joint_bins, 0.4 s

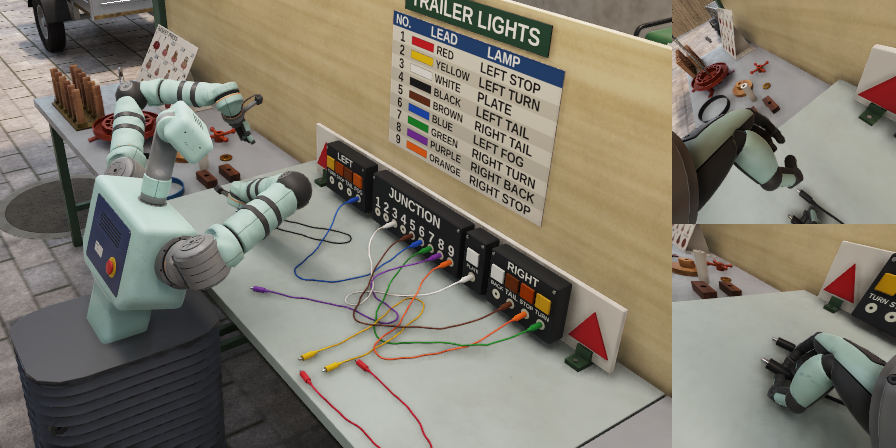R joints 126 15 -100 93 -141 46 -69, 465 242 797, -17 45 -87, 93 36 0, 1, tips 16 28 89, 16 47 90, 6 37 56. L joints 146 92 -105 117 -128 114 -78, 539 313 992, 33 -30 -90, -16 -95 26, 12, tips 15 -22 90, 14 -57 91, 5 -37 62. Torso joints 98. Base. Camera -385 -1573 1918, 47 73 -50, 84 -54 0

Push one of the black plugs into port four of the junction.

135 130 131 133 126 141 136 0 127 128 128 128 128 128 128 128 127 128 128 128 129 128 128 128 37 128 128 128 128 128 128 128 128 128 128 128 128 128
